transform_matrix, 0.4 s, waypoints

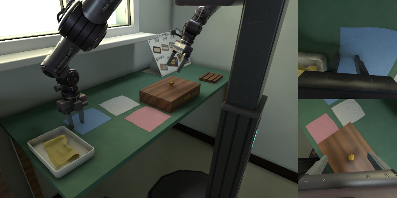R 274 -181 183, 27 38 -88, 82 -57 0, 110. L 471 287 14, 0 0 -100, -5 -100 0, 40. Base. Camera -196 668 482, 53 -72 -45, -81 -59 0
right matrix: 0.508 0.818 0.269 0.274 0.724 -0.575 0.381 -0.181 0.467 0.001 -0.884 0.183; gripper: 0.110
left matrix: 0.999 -0.048 -0.001 0.471 -0.048 -0.999 0.004 0.287 -0.001 -0.004 -1.000 0.014; gripper: 0.040
base: 0.000 0.000 0.000

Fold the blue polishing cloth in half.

right matrix: 0.508 0.818 0.269 0.275 0.725 -0.575 0.380 -0.181 0.466 0.002 -0.885 0.183
left matrix: 0.999 -0.054 -0.002 0.471 -0.054 -0.999 0.004 0.287 -0.002 -0.004 -1.000 0.013; gripper: 0.039
